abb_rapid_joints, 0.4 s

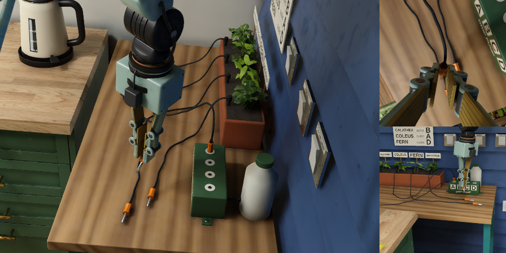R joints 30 26 129 13 23 -8, 553 -268 126, 9 4 -99, -55 -83 -9, 14. Torso joints 153. Camera -330 -349 843, 81 -2 -59, 3 -100 7
MoveAbsJ [29.9,25.6,128.7,12.7,22.7,-7.9], vmax, fine, tool0;
g_MoveTo 13.9;
Set_torso [153.0];

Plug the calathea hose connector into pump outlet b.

MoveAbsJ [31.7,23.8,133.5,20.8,6.3,-6.6], vmax, fine, tool0;
g_MoveTo 0.0;
